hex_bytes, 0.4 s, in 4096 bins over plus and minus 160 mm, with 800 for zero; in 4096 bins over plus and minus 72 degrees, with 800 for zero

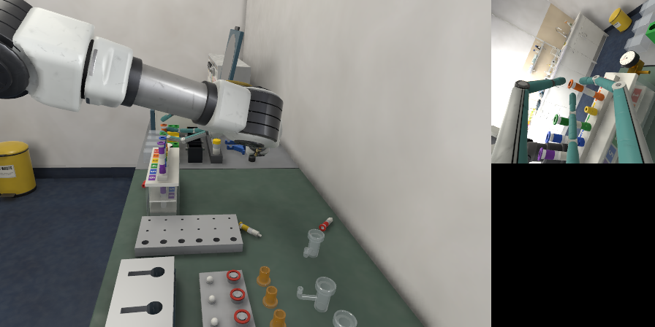R -228 322 968, -97 18 16, 18 98 -5, 33, tips 0 -24 199, 19 10 199, -20 10 199. Base. Camera 541, 3 40 91, 100 -8 0

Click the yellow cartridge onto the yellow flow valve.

8037E87BD800800800D028008107FF800800800800800800800800800
